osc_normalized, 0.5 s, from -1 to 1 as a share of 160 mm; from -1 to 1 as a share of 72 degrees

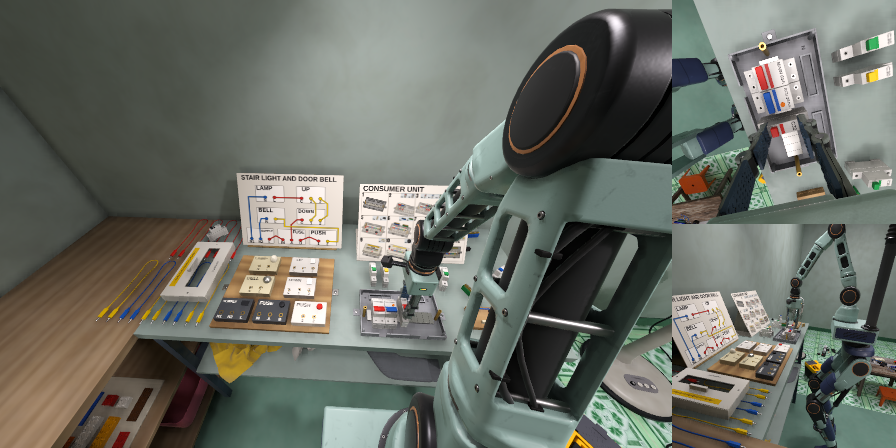R 364 -52 87, 1 0 -100, 100 -1 1, 44. Base. Camera 5 139 696, 76 4 -65, 5 -100 0

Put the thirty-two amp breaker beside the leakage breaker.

[0.001, 0.011, -0.031, 0.000, 0.000, 0.000, 0.52, 0.000, 0.000, 0.000]
